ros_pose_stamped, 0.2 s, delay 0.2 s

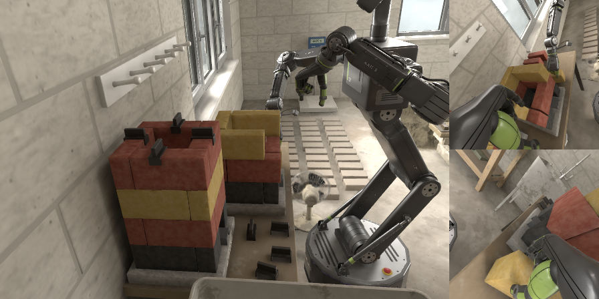R 416 -73 91, 15 1 -99, 3 100 2, 32, tips 15 14 125, 16 78 125, 6 44 63, -10 41 57, -22 41 52. L 361 299 459, 0 0 -100, -58 82 0, 44, tips 15 -7 124, 15 -87 126, 6 -43 74, -10 -40 66, -21 -39 59. Base. Camera 658 1339 813, 0 -90 -44, -100 4 -7
right_pose: {position: {x: 0.4162, y: -0.0732, z: 0.0908}, orientation: {x: 0.016, y: 0.997, z: 0.008, w: 0.075}}
right_gripper: {position: 0.0317}
right_thumb: {thumb_x: 0.0147, thumb_y: 0.0143, thumb_z: 0.1245}
right_index: {index_x: 0.0158, index_y: 0.0779, index_z: 0.1255}
right_middle: {middle_x: 0.0064, middle_y: 0.0442, middle_z: 0.0629}
right_ring: {ring_x: -0.0099, ring_y: 0.0415, ring_z: 0.0568}
right_little: {little_x: -0.0217, little_y: 0.0414, little_z: 0.0516}
left_pose: {position: {x: 0.3612, y: 0.2987, z: 0.4589}, orientation: {x: -0.302, y: 0.953, z: -0.001, w: 0.001}}
left_gripper: {position: 0.0437}
left_thumb: {thumb_x: 0.0153, thumb_y: -0.0065, thumb_z: 0.1243}
left_index: {index_x: 0.0148, index_y: -0.0873, index_z: 0.1257}
left_middle: {middle_x: 0.0064, middle_y: -0.0431, middle_z: 0.0743}
left_ring: {ring_x: -0.0098, ring_y: -0.0401, ring_z: 0.0659}
left_little: {little_x: -0.0211, little_y: -0.0390, little_z: 0.0595}
base: {forward: 0.0000, left: 0.0000, turn_left: 0.000}

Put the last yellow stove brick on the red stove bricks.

right_pose: {position: {x: 0.4077, y: -0.0929, z: 0.1001}, orientation: {x: -0.042, y: 0.991, z: 0.014, w: 0.125}}
right_gripper: {position: 0.0166}
right_thumb: {thumb_x: 0.0169, thumb_y: 0.0451, thumb_z: 0.1174}
right_index: {index_x: 0.0192, index_y: 0.0464, index_z: 0.1164}
right_middle: {middle_x: 0.0064, middle_y: 0.0444, middle_z: 0.0625}
right_ring: {ring_x: -0.0099, ring_y: 0.0425, ring_z: 0.0558}
right_little: {little_x: -0.0213, little_y: 0.0416, little_z: 0.0513}
left_pose: {position: {x: 0.3607, y: 0.2987, z: 0.4588}, orientation: {x: -0.302, y: 0.953, z: -0.001, w: 0.001}}
left_gripper: {position: 0.0441}
left_thumb: {thumb_x: 0.0152, thumb_y: -0.0063, thumb_z: 0.1246}
left_index: {index_x: 0.0148, index_y: -0.0871, index_z: 0.1257}
left_middle: {middle_x: 0.0064, middle_y: -0.0432, middle_z: 0.0738}
left_ring: {ring_x: -0.0099, ring_y: -0.0402, ring_z: 0.0654}
left_little: {little_x: -0.0212, little_y: -0.0394, little_z: 0.0591}
